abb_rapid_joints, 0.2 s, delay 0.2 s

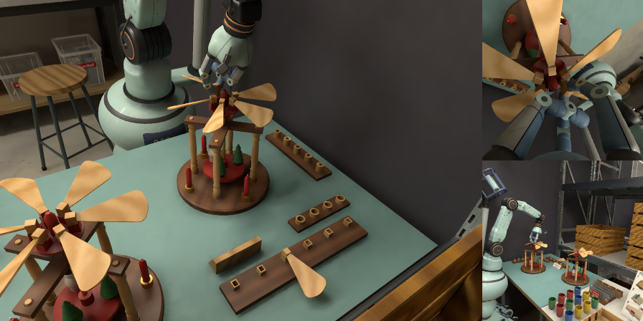R joints -8 5 100 -3 85 170, 342 38 1085, -33 -8 -94, -89 -31 34, 22, tips 0 28 101, 13 9 147, -10 8 147. Torso joints 236. Base. Camera 958 -308 1432, -65 44 -62, 53 84 4
MoveAbsJ [-8.1,5.3,100.0,-3.3,85.0,170.4], vmax, fine, tool0;
g_MoveTo 22.3;
Set_thumb [0.0,28.1,100.6];
Set_index [13.1,9.2,147.4];
Set_middle [-10.3,8.3,146.7];
Set_torso [236.2];
Set_base [0.0,0.0,0.0];

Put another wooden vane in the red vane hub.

MoveAbsJ [-8.1,4.8,101.2,-3.1,84.3,170.9], vmax, fine, tool0;
g_MoveTo 7.4;
Set_thumb [0.0,28.0,101.5];
Set_index [3.4,7.7,143.7];
Set_middle [-0.7,6.6,142.6];
Set_base [-0.2,-0.1,0.0];
